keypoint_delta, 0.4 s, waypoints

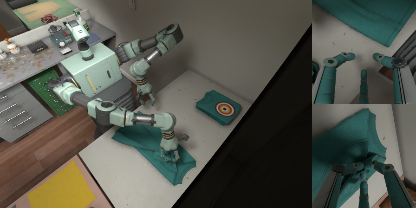R 36 856 302, 10 90 -43, -35 -38 -86, 2, tips 0 -9 142, 8 4 142, -8 5 142. L -90 801 651, 17 97 -18, -96 12 -25, 50, tips 0 33 147, 29 -16 147, -28 -17 147. Base. Camera 901, -4 78 62, 100 6 0

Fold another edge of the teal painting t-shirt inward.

R508506507503506511492494485t500519488i474486478m527485477 L501501501495500498504499500t500500500i500501500m500500500 B500500500
